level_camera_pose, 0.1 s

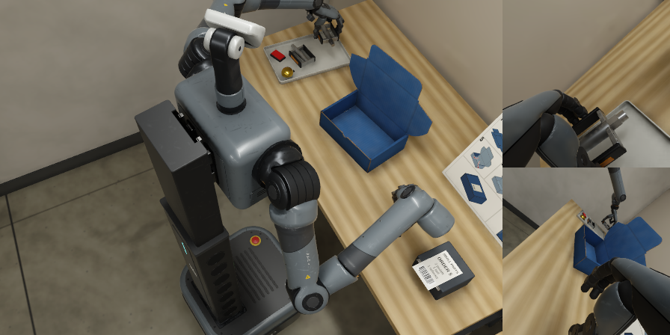R 377 1267 656, 12 99 11, -21 -9 97, 50, tips 17 14 124, 27 80 125, 6 80 125, -16 80 121. L 231 1319 1447, 0 100 -2, -96 0 -27, 67, tips 16 -2 124, 27 -84 124, 6 -86 125, -14 -43 56. Base. Camera 2219, -4 84 54, 100 5 0
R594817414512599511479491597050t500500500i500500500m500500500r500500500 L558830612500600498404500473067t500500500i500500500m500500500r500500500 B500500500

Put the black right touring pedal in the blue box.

L555828603500600498402500482053t502482500i499516498m500501500
